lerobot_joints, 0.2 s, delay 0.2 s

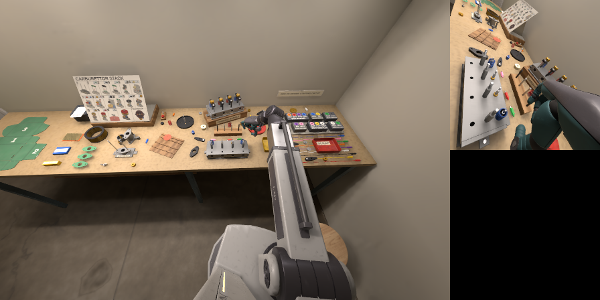R joints -16 89 109 31 -66 -55, 647 271 997, -2 1 -100, 43 90 0, 25, tips 16 18 106, 16 79 106, 6 36 87, -9 31 78, -18 32 70. Torso joints 709. Base. Camera 22 196 1678, 54 19 -82, 34 -94 0
{"j1.pos": -15.8, "j2.pos": 88.8, "j3.pos": 108.8, "j4.pos": 30.5, "j5.pos": -66.1, "j6.pos": -55.0, "grip.pos": 27, "thumb_x.pos": 16.0, "thumb_y.pos": 18.1, "thumb_z.pos": 106.3, "index_x.pos": 16.0, "index_y.pos": 79.2, "index_z.pos": 106.4, "middle_x.pos": 5.9, "middle_y.pos": 36.4, "middle_z.pos": 86.9, "ring_x.pos": -8.6, "ring_y.pos": 31.3, "ring_z.pos": 78.0, "little_x.pos": -18.5, "little_y.pos": 32.3, "little_z.pos": 70.2, "t1.pos": 708.9, "forward.pos": 0.0, "left.pos": 0.0, "turn_left.pos": 0.0}

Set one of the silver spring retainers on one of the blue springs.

{"j1.pos": -6.7, "j2.pos": 88.6, "j3.pos": 126.3, "j4.pos": 32.1, "j5.pos": -68.8, "j6.pos": -60.5, "grip.pos": 17, "thumb_x.pos": 16.6, "thumb_y.pos": 23.3, "thumb_z.pos": 105.3, "index_x.pos": 16.9, "index_y.pos": 73.3, "index_z.pos": 104.2, "middle_x.pos": 5.9, "middle_y.pos": 35.9, "middle_z.pos": 85.3, "ring_x.pos": -9.1, "ring_y.pos": 31.2, "ring_z.pos": 77.3, "little_x.pos": -17.4, "little_y.pos": 32.2, "little_z.pos": 70.5, "t1.pos": 708.9, "forward.pos": 0.0, "left.pos": 0.0, "turn_left.pos": 0.0}
